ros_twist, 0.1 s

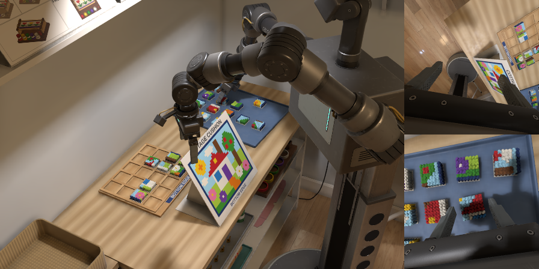R 158 -812 47, 30 -32 -90, -73 -68 0, 65. L 536 -19 435, 0 0 -100, 0 -100 0, 110. Base. Camera 786 1043 1330, -21 -76 -61, -96 29 -3

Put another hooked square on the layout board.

right_twist: {linear: {x: -0.001, y: 0.002, z: -0.034}, angular: {x: 0.00, y: 0.00, z: 0.00}}
right_gripper: {position: 0.065}
left_twist: {linear: {x: 0.000, y: 0.000, z: 0.000}, angular: {x: 0.00, y: 0.00, z: 0.00}}
left_gripper: {position: 0.110}
cmd_vel: {linear: {x: 0.000, y: 0.000}, angular: {z: 0.00}}
